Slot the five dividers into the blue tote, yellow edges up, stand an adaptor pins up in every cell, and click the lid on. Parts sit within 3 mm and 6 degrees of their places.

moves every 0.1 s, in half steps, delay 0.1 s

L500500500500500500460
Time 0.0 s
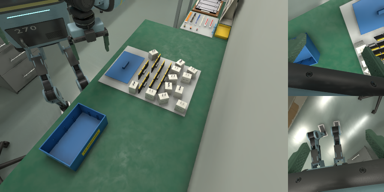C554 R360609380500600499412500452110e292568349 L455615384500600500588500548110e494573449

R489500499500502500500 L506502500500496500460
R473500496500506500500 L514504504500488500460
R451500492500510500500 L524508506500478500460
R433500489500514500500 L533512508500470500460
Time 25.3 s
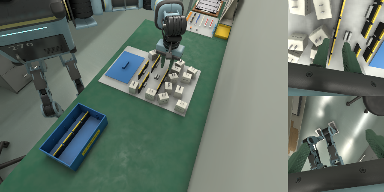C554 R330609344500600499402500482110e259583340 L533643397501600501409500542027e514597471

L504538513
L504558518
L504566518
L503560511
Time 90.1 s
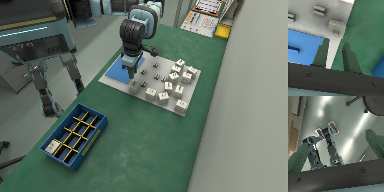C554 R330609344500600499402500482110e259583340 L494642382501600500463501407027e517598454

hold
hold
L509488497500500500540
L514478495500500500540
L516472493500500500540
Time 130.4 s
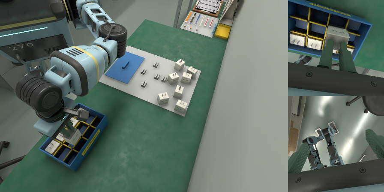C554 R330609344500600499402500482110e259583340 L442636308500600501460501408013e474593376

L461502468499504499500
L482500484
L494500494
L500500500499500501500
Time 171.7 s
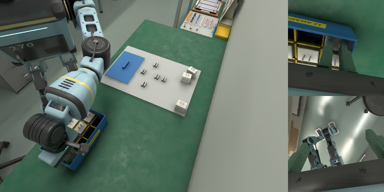C554 R330609344500600499402500482110e259583339 L443657296500600499457500410013e463603371

hold
hold
hold
hold
L500478500
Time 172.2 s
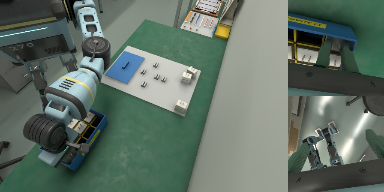C554 R330609344500600499402500482110e259583339 L443657296500600499457500410020e463603371

L501452501
L507428507500504500500
L519418517500508500507
L546434539500516500500
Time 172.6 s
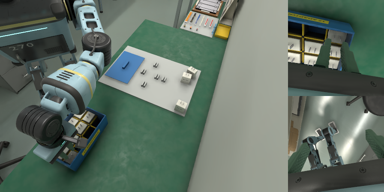C554 R330609344500600499402500482110e259583339 L444646297500600499455500411021e464598371

L568462559501524499500
L582484568501528499500
L582496571501528501500
L583502573501528501500e586502570
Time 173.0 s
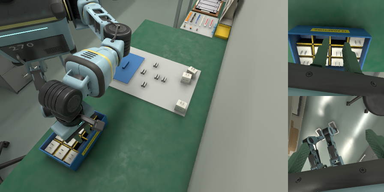C554 R330609344500600499402500482110e259583340 L459638309501600499440500420027e480594380

L583504573500528500500
L583502573500530500500
L582504571503530500500
L581504570503528500500
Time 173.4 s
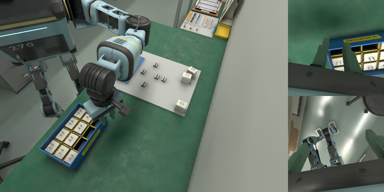C554 R330609344500600499402500482110e259583340 L477639325500600499424500435027e498595396

L582504571501528499500
L583504573500528500500
L582504571501528501500
L582504571503530500500
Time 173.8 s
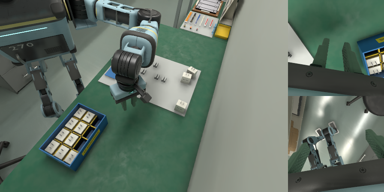C554 R330609344500600499402500482110e259583340 L494640341500600499412500453027e509597413

L582502571501530499500e525496576
L581502570500528500500
L582502571500528500500
L582504571500528500500
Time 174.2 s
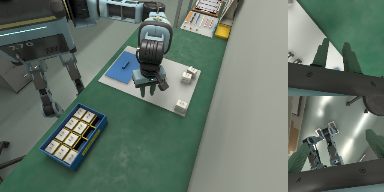C554 R330609344500600499402500482110e259583340 L512640356500600500404500473027e515597430

L581502570500528500500
L582504571501530499500
L583504573501530499500
L585502571500530500500
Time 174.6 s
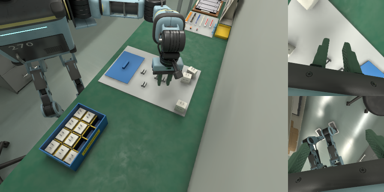C554 R330609344500600499402500482110e259583340 L530641372500600500400500495027e517598445

L583502570500528500500
L581504570500528500500
L581504570501530499500
L578504567501528499500
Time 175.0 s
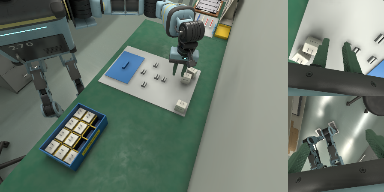C554 R330609344500600499402500482110e259583340 L548642387500600500401500517027e517598456

L574502562500526500500
L557502548500520500500
L537502533500514500500
L518500516
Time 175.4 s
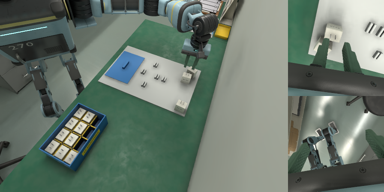C554 R330609344500600499402500482110e259583340 L562642399500600500406499533027e516598460

L506500506500502497500
hold
hold
L499518499
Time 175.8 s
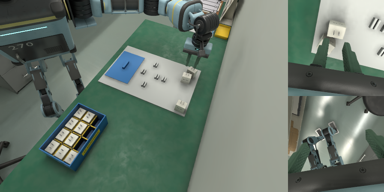C554 R330609344500600499402500482110e259583340 L563642401501600500406500535027e516598461

L497536497
L497550497
L496554498
L497548500
